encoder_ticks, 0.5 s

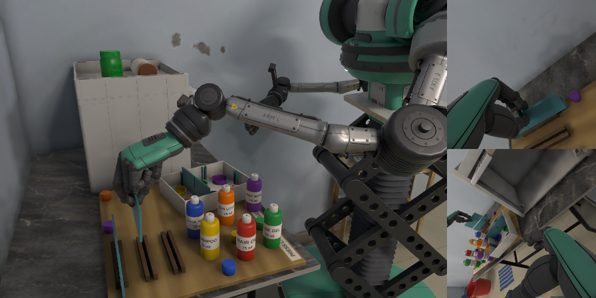R joints -34 17 19 127 91 -61 22, 305 -161 834, -4 98 -20, 93 -3 -37, 96, tips 15 -12 123, 21 106 124, 4 106 125, -13 107 122, -28 104 102. L joints 37 38 -27 90 15 -62 42, 643 321 834, 20 6 -98, -94 -27 -21, 0, tips 14 -41 123, 24 -52 125, 6 -53 125, -9 -40 60, -21 -40 55. Torso joints 235. Base. Camera 528 879 1146, -8 -93 -37, -100 8 1
1658,2246,2263,3496,3078,1350,2304,96,15,-12,123,21,106,124,4,106,125,-13,107,122,-28,104,102,2475,2485,1741,3068,2217,1339,2528,0,14,-41,123,24,-52,125,6,-53,125,-9,-40,60,-21,-40,55,235,0,0,2048

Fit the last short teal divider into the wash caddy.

1658,2246,2263,3496,3077,1350,2304,96,15,-12,123,21,106,124,4,106,125,-13,107,122,-28,104,102,2472,2445,1697,3243,2154,1104,2632,0,21,-78,101,18,-31,114,5,-33,113,-10,-42,57,-21,-41,51,235,0,0,2048
